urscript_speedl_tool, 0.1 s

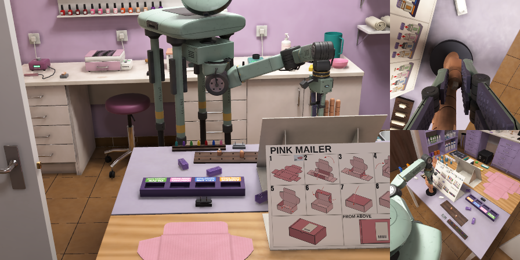R 460 639 1692, 1 100 0, -32 1 95, 16. Base. Camera 830, -1 38 93, 100 4 0

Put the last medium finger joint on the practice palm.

speedl(in_tool([0.000, 0.000, 0.000, 0.00, 0.00, 0.00]), a=5)
rq_move(198)
set_base([0.000, 0.000, 0.00])
